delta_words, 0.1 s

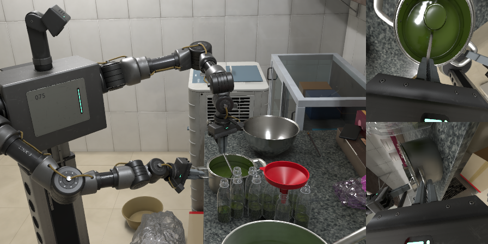R 40 817 1267, 82 39 43, -37 92 -13, 6. L 136 761 1363, 1 100 -1, -85 0 -53, 5. Camera 1728, -1 42 91, 100 3 0

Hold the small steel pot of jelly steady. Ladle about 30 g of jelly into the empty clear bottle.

R left 1 near 1 tipaway 1 close 6 L up 19 tipaway 0 close 5
